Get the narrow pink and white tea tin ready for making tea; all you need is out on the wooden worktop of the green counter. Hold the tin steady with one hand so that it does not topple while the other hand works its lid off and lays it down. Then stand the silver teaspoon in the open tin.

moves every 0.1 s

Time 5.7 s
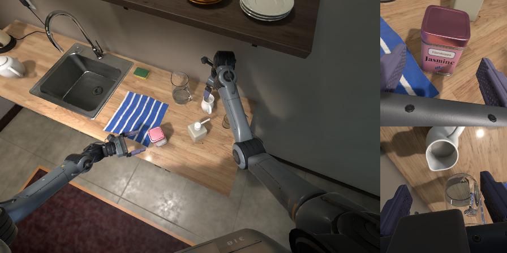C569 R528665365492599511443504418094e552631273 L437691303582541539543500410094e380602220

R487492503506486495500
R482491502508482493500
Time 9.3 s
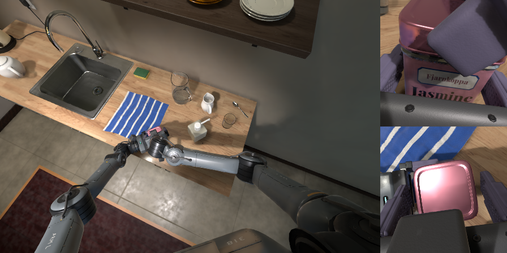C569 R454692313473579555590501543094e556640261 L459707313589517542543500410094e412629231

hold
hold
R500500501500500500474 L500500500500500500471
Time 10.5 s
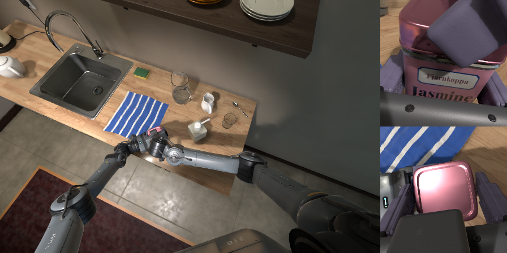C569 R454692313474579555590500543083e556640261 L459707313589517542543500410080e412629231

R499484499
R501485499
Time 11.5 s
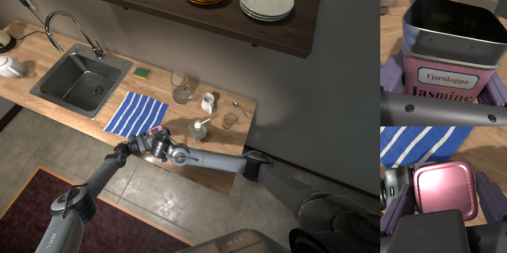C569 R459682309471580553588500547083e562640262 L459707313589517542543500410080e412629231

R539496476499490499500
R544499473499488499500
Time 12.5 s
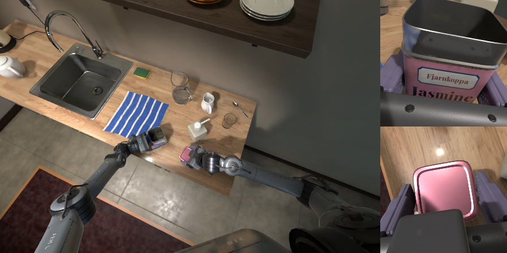C569 R497704285449580530551501586083e607639239 L459707313589517542543500410080e412629231

R506538495501490501500
R503528498501493501500
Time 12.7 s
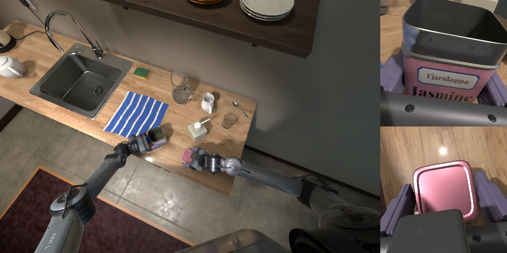C569 R498712284446580527545500589083e608639239 L459707313589517542543500410080e412629231

R501520499500496500500
R500514499500497500500
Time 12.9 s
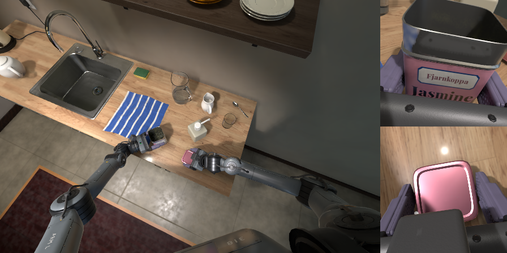C569 R498716284445580526543500590083e607639239 L459707313589517542543500410080e412629231

R500509499
R500504500500499500500
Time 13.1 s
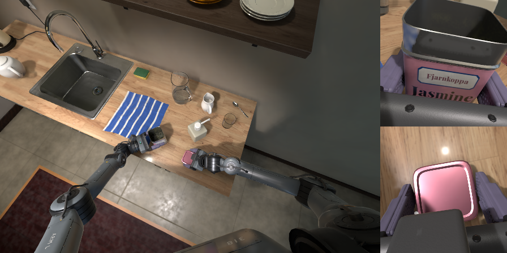C569 R498717284445579525542501591083e606639240 L459707313589517542543500410080e412629231

R500501500
hold
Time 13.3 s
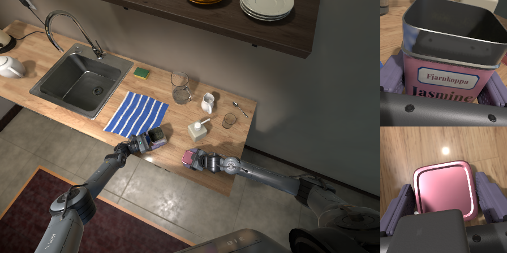C569 R498717284444579525542501591083e606639240 L459707313589517542543500410080e412629231

hold
R501501499500500500511 L500500500500500500515
hold
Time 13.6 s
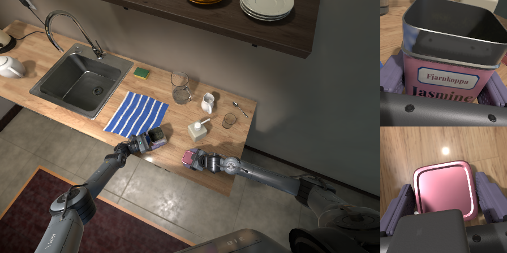C569 R498717284444579525542501591083e606639240 L459707313589517542543500410080e412629231

R500501500
hold
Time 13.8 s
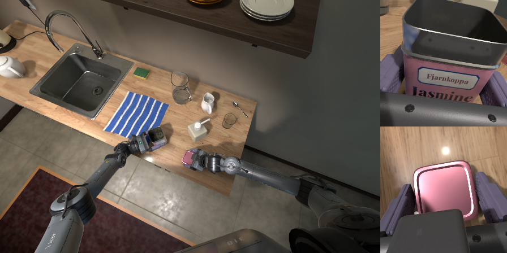C569 R498717284444579525541501591087e606639240 L459707313589517542543500410094e412629231

hold
hold
hold
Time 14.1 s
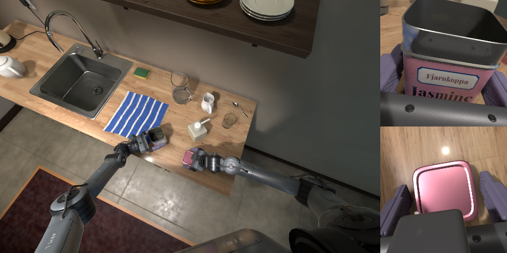C569 R498718284444579525542501591094e606639240 L459707313589517542543500410094e412629231

hold
R500492500 L491495496
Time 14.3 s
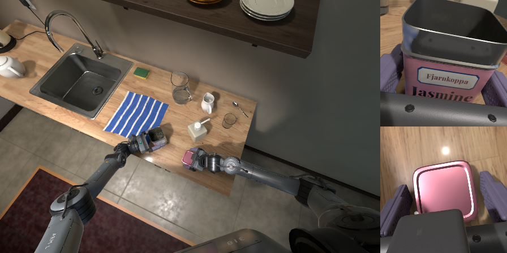C569 R498717284444579525541501591094e606639240 L459707313589517542543500410094e412629231

R500483500 L481490491
R499475500 L468484485
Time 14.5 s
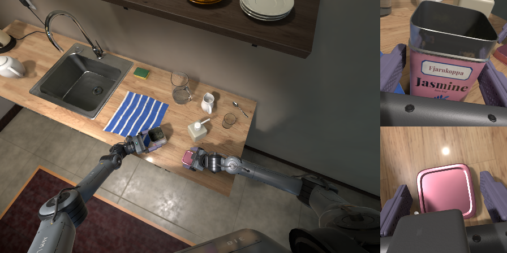C569 R498712284444579525542501591094e608639240 L453704310589518542543500410094e407627229

R500470500 L463479482499500501500
R500473500 L463473483497500506500
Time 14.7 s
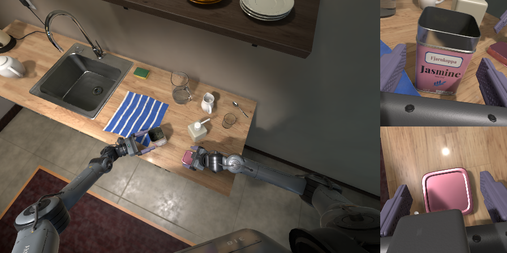C569 R498707284444579525542500591094e610637241 L447701307589519542543500410094e397622225

R500481500501499499500 L468469486495500511500
R500491501505493497500 L473469488493500514500
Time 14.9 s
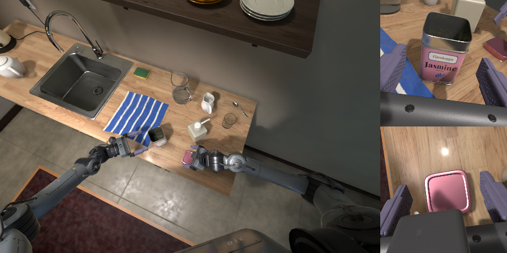C569 R498703284445580525541500591094e611637241 L439694304586527542544500410094e386612221

R500498500510485496500 L480471489492501514500
R500500500516478494500 L487478492494501511500
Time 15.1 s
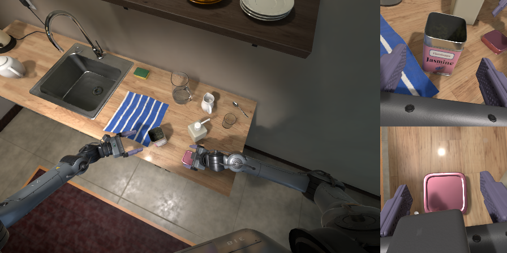C569 R497698286444579525526488596094e610631246 L433682304582541540544500410094e377596221

R500500500519473491500 L491485495496501508500
R500500500520471491500 L496493497498501504500
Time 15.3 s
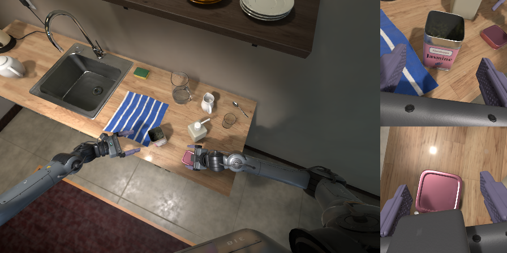C569 R498702284445580525504473596094e612634246 L432683300580547538543500410094e375594218

R500500501520471491500e503490519
R501501500520471491500
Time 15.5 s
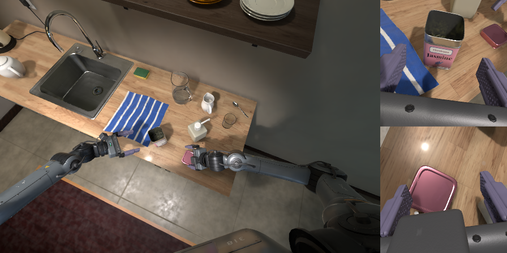C569 R498702284445580525481459589094e612632250 L432684300580547538543500410094e374593217

R500500500521471491500 L501500500500500500500
R500500499521471491500
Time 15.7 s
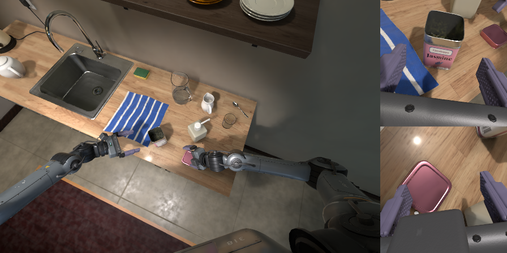C569 R498702284444579525464450579094e613630254 L432684300580547538543500410094e374593217

R501500499520472491500
R500500501516476492500
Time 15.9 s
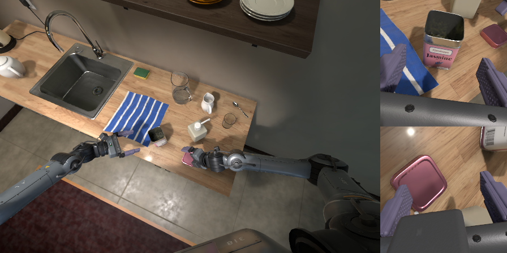C569 R498702284445579525442441556094e613629257 L432684300580547538543500410094e374593217

R501499500513481494500
R510495500509488496500
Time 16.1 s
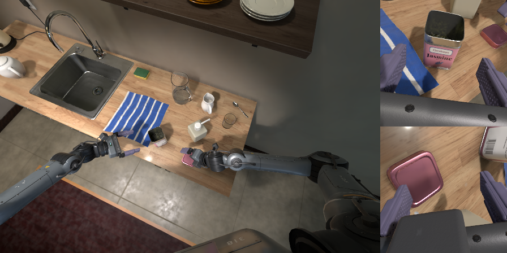C569 R498697286445579525433440543094e612623262 L431679303580547538543500410094e373589220

R521490500506493497500
R534484504506494496500
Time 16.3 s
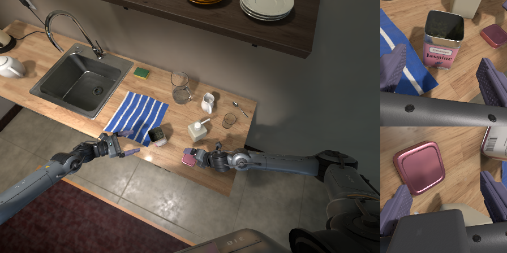C569 R505699284445580526429440537094e617624259 L432684300580547538543500410094e374593217

R544480505508492495500
R549479507509491495500
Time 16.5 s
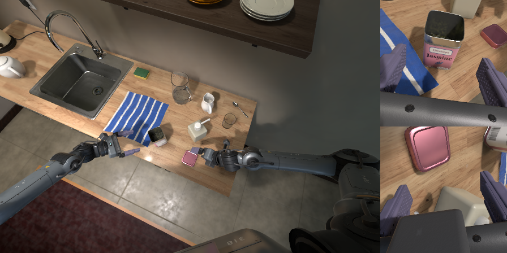C569 R513695285447580528426440530094e625617259 L432684300580547538543500410094e374593217

R549481509509490495500
R549483513509489494500
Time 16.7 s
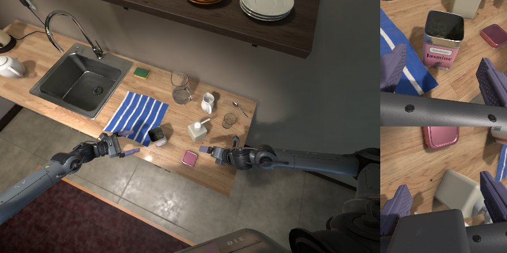C569 R526690287448580529420442518094e632608257 L432684300580547538543500410094e374593217

R549485516510489493500
R549487519510489493500
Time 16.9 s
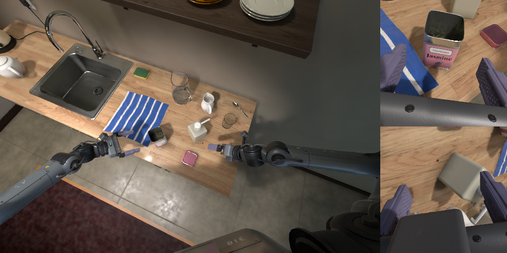C569 R537687291450581531416446506094e638598256 L432684300580547538543500410094e374593217

R549490521510489493500
R547493526510488492500
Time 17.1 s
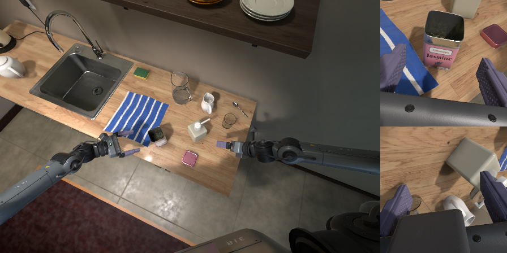C569 R545685295451581533414449498094e643589254 L432684300580547538543500410094e374593217

R545497529510488492460
R543500533511488492460
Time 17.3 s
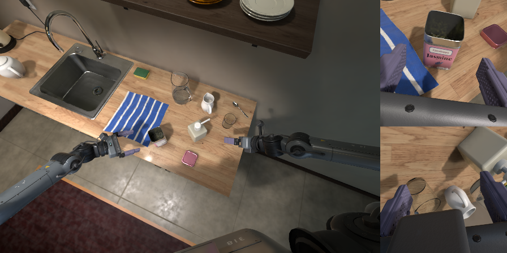C569 R558684303454581535411457483094e645583253 L432684300580547538543500410094e374593217

R541504536510488491460
R537507539510488491500
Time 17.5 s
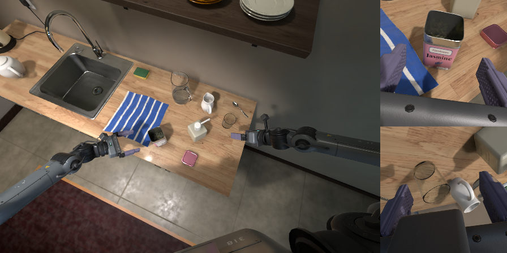C569 R567685311456582537411465471084e646580252 L432684300580547538543500410094e374593217

R534509542510488491460
R531513543509489491468
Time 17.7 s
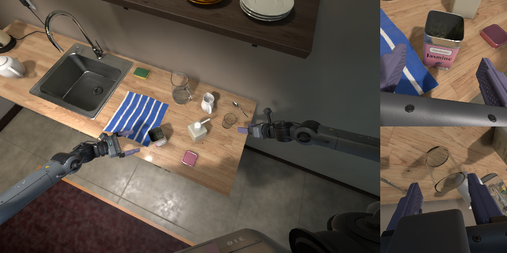C569 R572687318457582539412471463063e645581253 L432684300580547538543500410094e374593217

R528515544508489492500
R525517545508490492500
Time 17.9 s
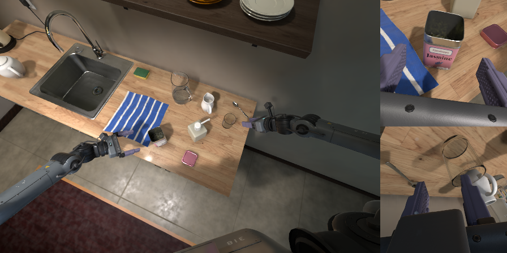C569 R580691330459582541414481452045e644584255 L432684300580547538543500410094e374593217

R522519545508490492500e486521517
R519521544507490492500
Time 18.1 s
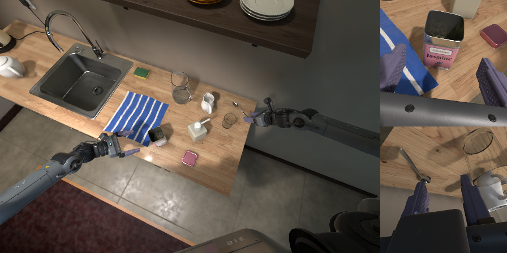C569 R584695338461582542417487446045e641589258 L432683300580547538543500410094e374593217

R516521544507491492500
R510524536505494494500
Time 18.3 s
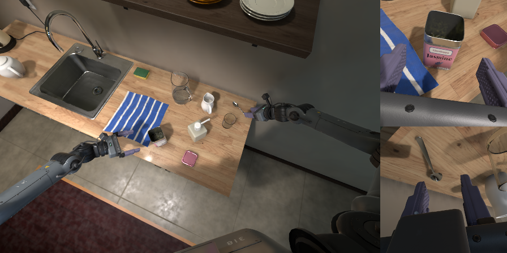C569 R588701350462582544421497439045e636594263 L432683300580547538543500410094e374593217

R504526528503496496500
R499526517
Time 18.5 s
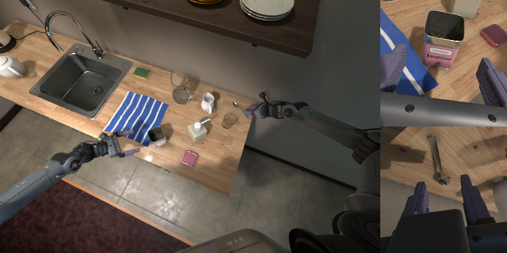C569 R589706355463582544423499436045e631600267 L432683300580547538543500410094e374593217

R497525509501500499500
R497522504
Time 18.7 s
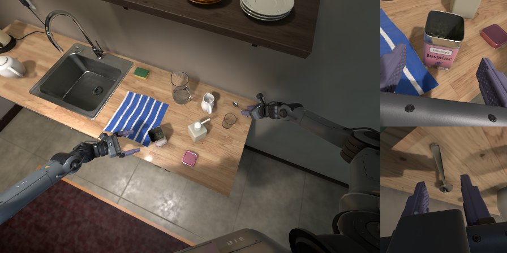C569 R588712356463582544423500436045e627604269 L432683300580547538543500410094e374593217

R498518503
R498513502
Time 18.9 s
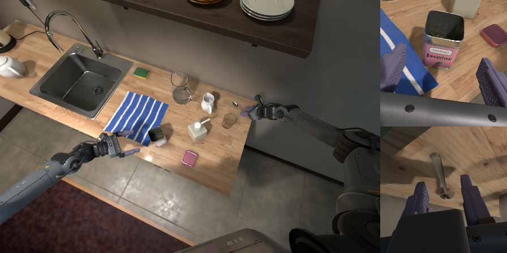C569 R587715357463582545423500437045e624607270 L432683300580547538543500410094e374593217

R498510501
hold
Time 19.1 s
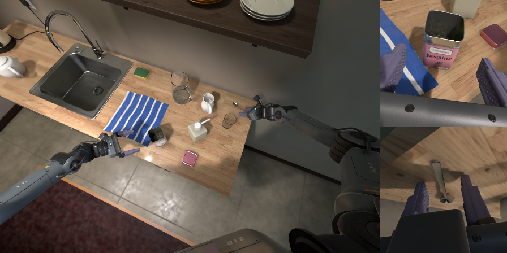C569 R587717357464582544423500437045e622609271 L432683300580547538543500410094e374593217

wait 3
R500500500500500500460
R500500500500500500460
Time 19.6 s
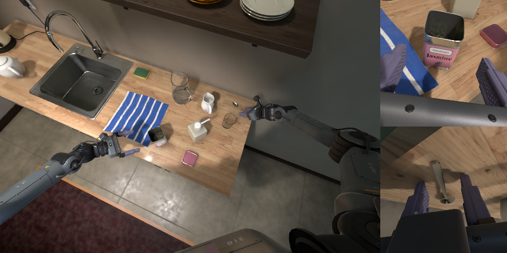C569 R587717357464582545423500437045e622609271 L432683300580547538543500410094e374593217

R500500500500500500460
hold
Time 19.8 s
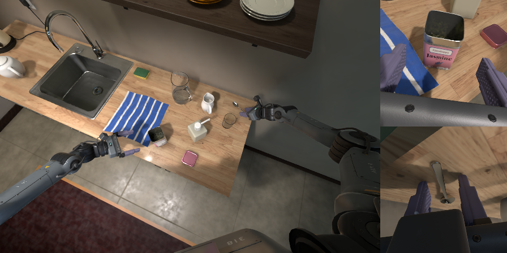C569 R587717357464582545423500437040e622609271 L432683300580547538543500410094e374593217

R500500500500500500460
hold
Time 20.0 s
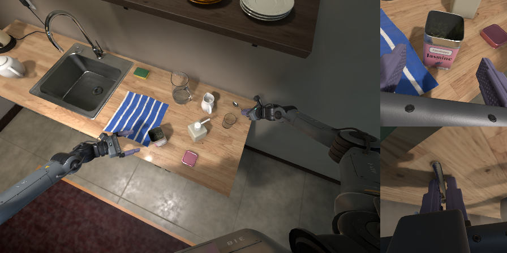C569 R587717357464582545423500437008e622609271 L432683300580547538543500410094e374593217

hold
hold
R500499500
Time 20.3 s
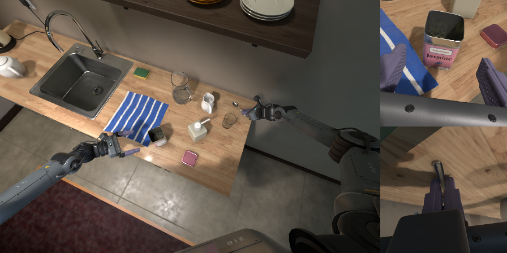C569 R587717357464582545423500437007e622609271 L432683300580547538543500410094e374593217

R500492500
R500482500
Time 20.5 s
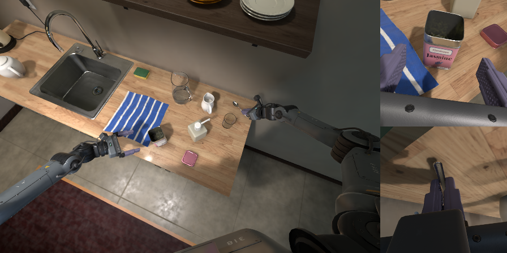C569 R587715357464582545423500437007e623608271 L432683300580547538543500410094e374593217

R501472501
R501466500
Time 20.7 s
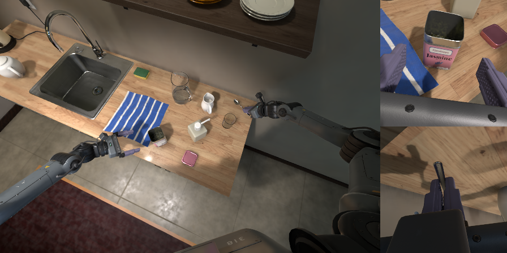C569 R587708357464582545422500437007e626604270 L432683300580547538543500410094e374593217

R500463500
R500464500
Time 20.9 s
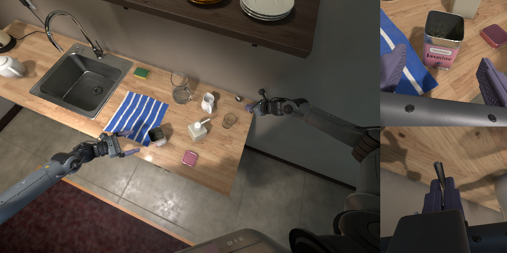C569 R587700357464582545423500437007e630599268 L432683300580547538543500410094e374593217

R500471500
R500480500
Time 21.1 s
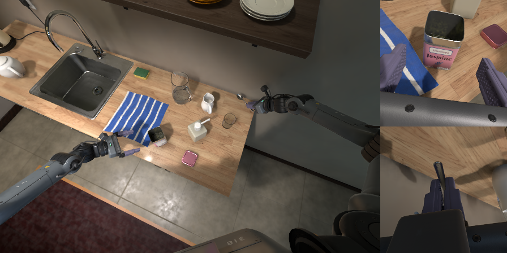C569 R587694357464582545423500437007e633595267 L432683300580547538543500410094e374593217

R499490500
hold
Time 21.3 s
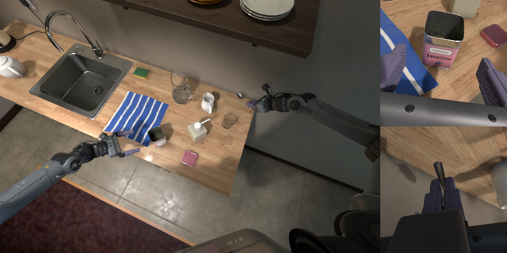C569 R587692357464582545423500437007e634594267 L432683300580547538543500410094e374593217

hold
hold
R500500500497508504500
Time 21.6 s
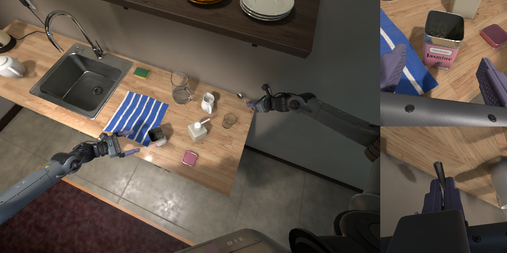C569 R587692357464582545423500437007e634594267 L432683300580547538543500410094e374593217

R500500500493516509500
R500500499489523513500
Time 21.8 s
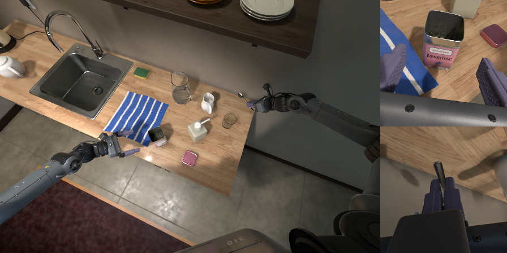C569 R587692357464582545416492447007e634594266 L432683300580547538543500410094e374593217

R500500499487528515500
R500500500487530516500
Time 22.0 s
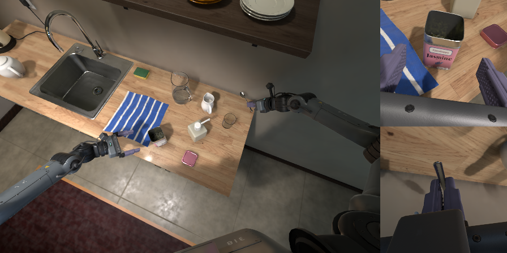C569 R587692357464582544408477467007e634595266 L432683300580547538543500410094e374593217

R500501500487530516500
R500500500489525514500
